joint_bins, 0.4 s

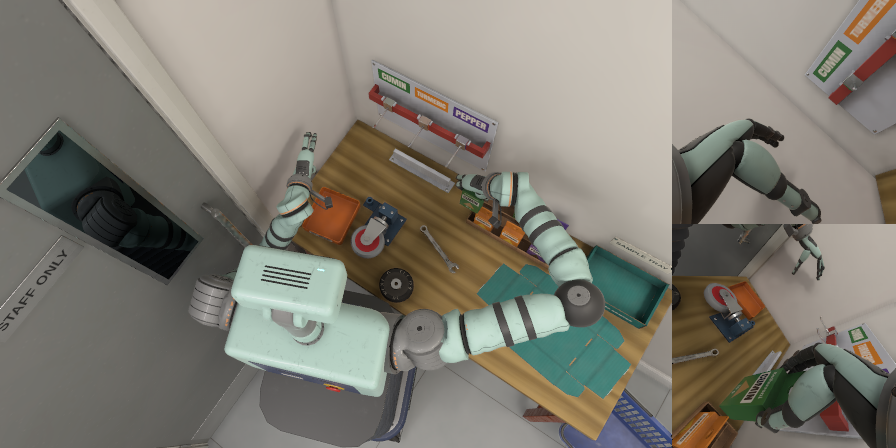R joints 80 89 -82 110 -77 48 123, 464 -285 1095, 18 -7 -98, 37 93 0, 51, tips 13 5 105, 18 68 105, 3 68 105. L joints 22 9 -21 131 2 -96 59, 489 148 1123, 64 9 -76, -75 -11 -65, 81, tips 13 10 103, 18 -89 104, 3 -90 105. Torso joints 337. Base. Camera -110 -254 2406, 30 21 -93, 23 -96 -15

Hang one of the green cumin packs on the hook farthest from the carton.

157 81 114 136 74 119 219 116 128 128 128 128 128 128 128 128 128 129 127 128 128 128 127 128 255 128 128 128 128 128 128 128 128 128 127 128 128 128
